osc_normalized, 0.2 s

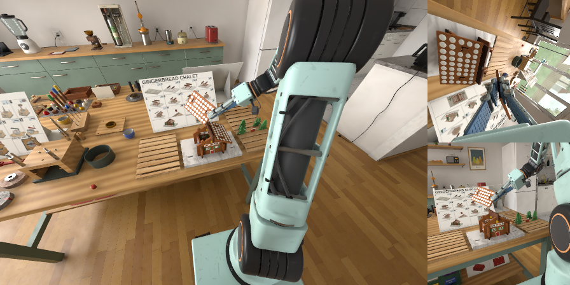R 507 12 1025, 17 79 -59, -59 56 58, 7. Base. Camera -1 118 1387, 68 -15 -72, -21 -98 0

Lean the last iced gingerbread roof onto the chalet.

[-0.097, 0.105, -0.064, 0.102, 0.126, -0.143, 1.00, 0.000, 0.000, 0.000]
